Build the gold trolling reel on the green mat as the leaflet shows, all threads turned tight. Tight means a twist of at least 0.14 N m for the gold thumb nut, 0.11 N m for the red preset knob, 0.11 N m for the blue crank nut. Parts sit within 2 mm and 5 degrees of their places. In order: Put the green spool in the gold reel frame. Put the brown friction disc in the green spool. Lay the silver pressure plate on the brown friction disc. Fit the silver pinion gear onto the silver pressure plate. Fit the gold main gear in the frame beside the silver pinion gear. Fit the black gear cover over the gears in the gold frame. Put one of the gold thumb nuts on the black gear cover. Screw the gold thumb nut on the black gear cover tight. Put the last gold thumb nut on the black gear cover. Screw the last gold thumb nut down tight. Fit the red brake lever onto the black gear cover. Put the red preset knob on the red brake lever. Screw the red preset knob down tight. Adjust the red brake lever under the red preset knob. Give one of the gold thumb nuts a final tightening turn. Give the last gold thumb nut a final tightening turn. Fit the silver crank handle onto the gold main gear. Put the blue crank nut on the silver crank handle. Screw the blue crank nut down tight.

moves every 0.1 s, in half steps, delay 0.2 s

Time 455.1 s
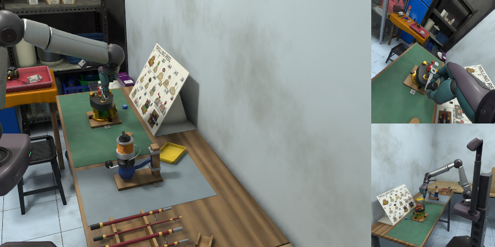C528 R422651596494599514465485592011t515528624i516563626m506545563r490543556l478542551e373570515

R497506495
R498506499502500501500
R498506499
hold
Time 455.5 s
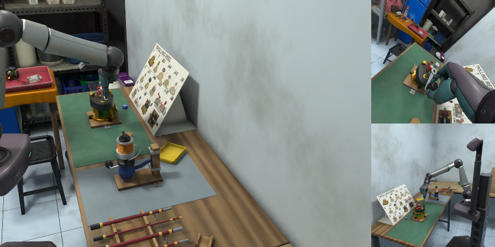C528 R422652595494598516467483593011t515528624i515563626m506545563r490543556l478542551e373570515

hold
R498500499
R497500501
hold
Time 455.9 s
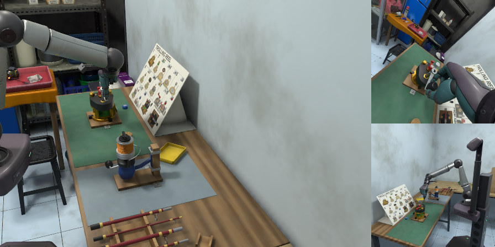C528 R422653595494598517467482593011t516528624i515563626m506545563r490543556l478542551e373570515

R496498501
hold
R497498501
R498498499
